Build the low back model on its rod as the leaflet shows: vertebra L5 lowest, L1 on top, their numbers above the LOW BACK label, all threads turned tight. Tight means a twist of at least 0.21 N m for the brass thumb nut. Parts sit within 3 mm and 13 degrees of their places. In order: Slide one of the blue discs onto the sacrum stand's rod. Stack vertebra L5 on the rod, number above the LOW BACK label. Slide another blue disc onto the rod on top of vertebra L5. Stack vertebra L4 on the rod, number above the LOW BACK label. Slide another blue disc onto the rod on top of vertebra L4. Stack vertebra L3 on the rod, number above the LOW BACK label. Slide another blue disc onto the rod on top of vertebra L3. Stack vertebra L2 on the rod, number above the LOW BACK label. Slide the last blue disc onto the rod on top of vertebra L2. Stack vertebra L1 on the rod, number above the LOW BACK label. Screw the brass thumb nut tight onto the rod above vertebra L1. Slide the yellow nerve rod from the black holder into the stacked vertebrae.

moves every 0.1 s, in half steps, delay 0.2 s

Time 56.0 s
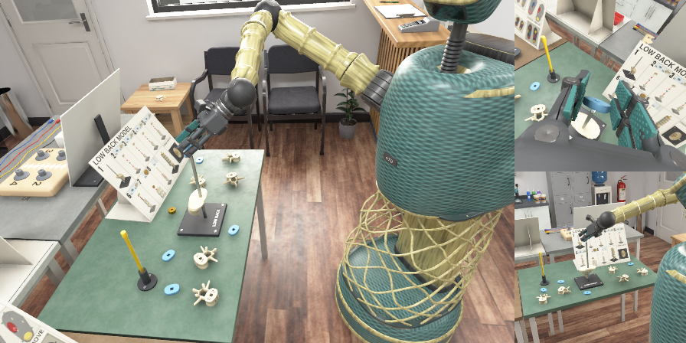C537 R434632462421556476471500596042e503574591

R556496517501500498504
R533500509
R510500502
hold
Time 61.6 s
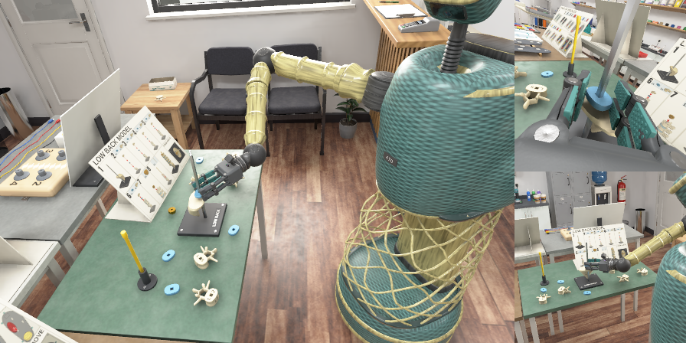C537 R438679464422515440439500579041e499624609

R506496502501500498500
R525482518502502494500
R547468529504502495540
R565464514508500490540
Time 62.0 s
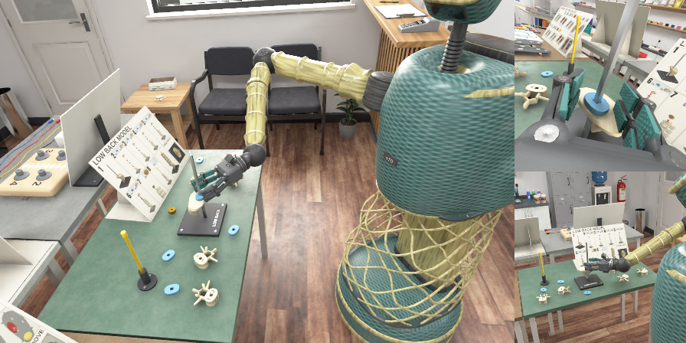C537 R439679464422515440439500579057e499624609

R571474489513498484540
R562494457518498477500
R552508437522496472500
R544516431524496471500
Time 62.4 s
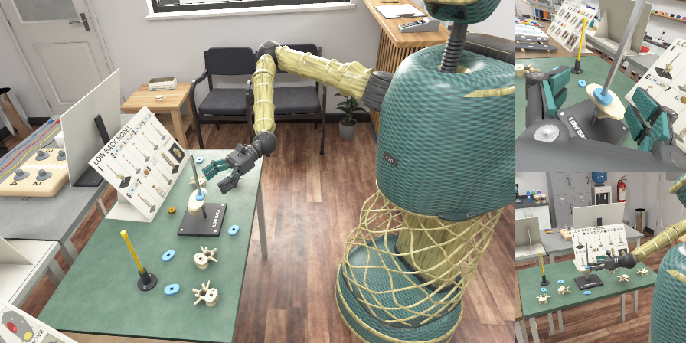C537 R451673467423525441439500579098e504618614

R537516433523496473500
R527514435523498473500
R519516439524498471500
R512516440524496471500
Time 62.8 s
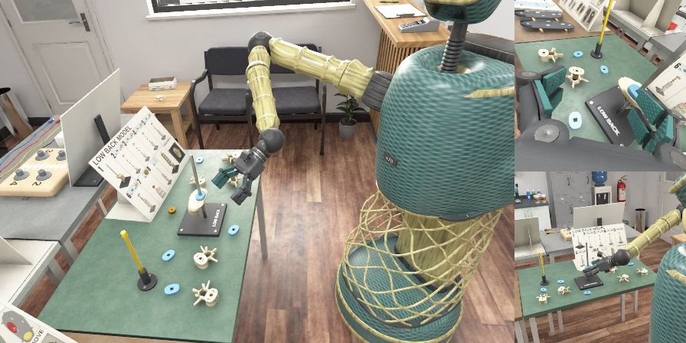C537 R461676453432549445437500578100e494603596

R503514441524496471500
R496514445526496471500
R490516447526496471500
R483514449523498473500
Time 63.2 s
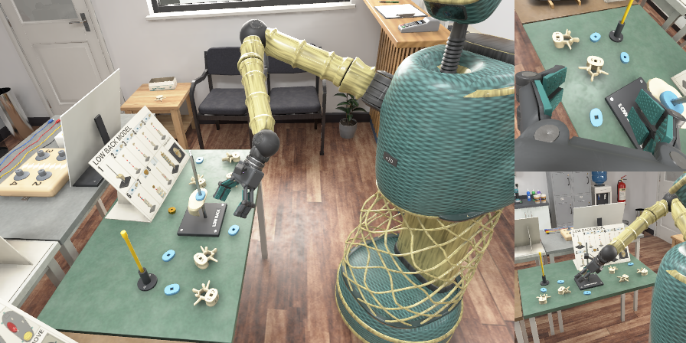C537 R463680440447571454435500576100e489586574

R475514449523498473500
R467514451525498473500e486498413
R460514453525498473500e479522421
R453516456523496473500e476536422
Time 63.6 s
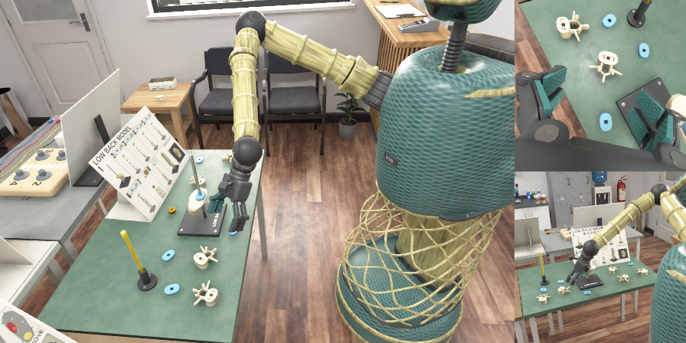C537 R459684428464588468434500575100e488575552

R446516458523496473500
R439516457525496473500
R438518461525498475500
R449532470518498481500
